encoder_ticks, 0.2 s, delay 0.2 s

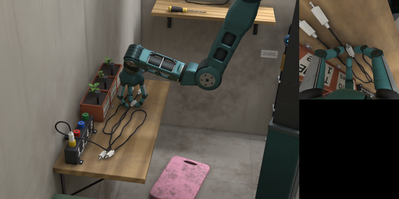R joints -14 11 93 -34 -85 -117, 476 40 15, 0 3 -100, -63 78 2, 31, tips 0 -23 152, 21 12 152, -21 12 152. Torso joints 812. Base. Camera -303 1299 955, 41 -74 -53, -87 -49 2
1888,2175,3104,1658,1077,716,31,0,-23,152,21,12,152,-21,12,152,812,0,0,2048

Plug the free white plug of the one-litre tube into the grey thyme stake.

1888,2174,3096,1661,1081,719,16,0,-15,153,15,8,153,-13,7,153,811,0,0,2048
